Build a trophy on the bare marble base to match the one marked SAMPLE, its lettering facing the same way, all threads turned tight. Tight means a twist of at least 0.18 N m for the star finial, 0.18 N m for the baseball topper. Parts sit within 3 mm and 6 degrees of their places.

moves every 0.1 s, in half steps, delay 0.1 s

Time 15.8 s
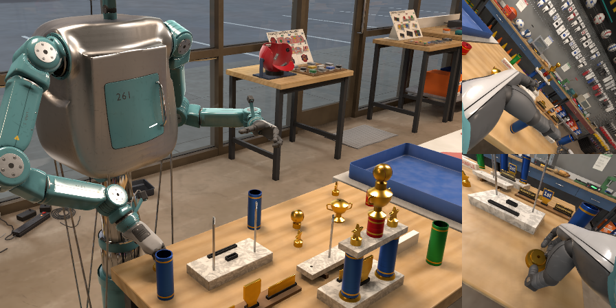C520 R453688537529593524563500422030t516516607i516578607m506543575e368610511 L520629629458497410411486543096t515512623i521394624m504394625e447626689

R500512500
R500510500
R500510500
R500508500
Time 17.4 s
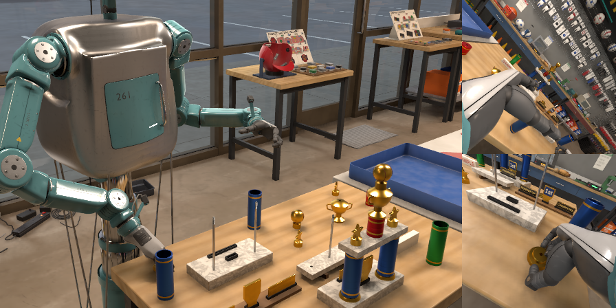C520 R453691537529593524563500422028t516517607i516577608m506543574e369611512 L520629630458497410411486543096t515512623i521394624m504394625e447626689

Rt500507498i501495498m500500497
Rt500511497i501492497
Rt500510498m500500497
Rm500500497
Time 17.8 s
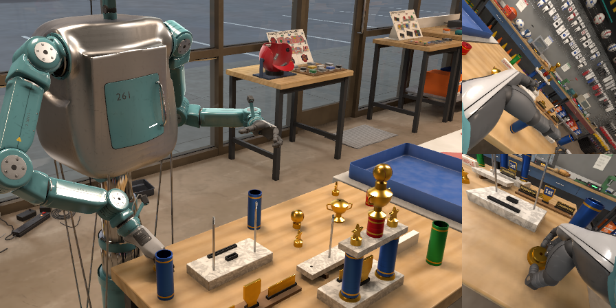C520 R453691537529593524563500422027t516518607i516578607m506543572e369611512 L520629630458497410411486543096t515512623i521394624m504394625e447626689

Rm500500497
Rm500500497
hold
R498490501m500500497
R498472501
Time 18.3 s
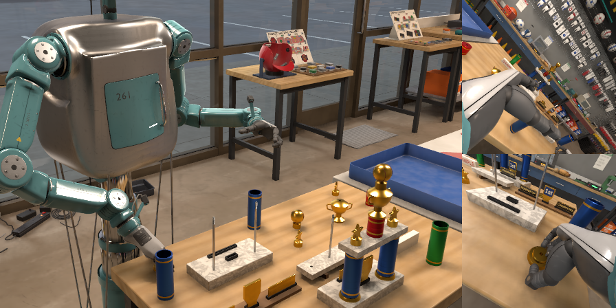C520 R453691537529593524563500422028t516518607i516578607m506544568e369611512 L520629630458497410411486543096t515512623i521394624m504394625e447626689

R503444501m500500497
R506422499
R513408500e501468472
R519402502m500501498e510468472
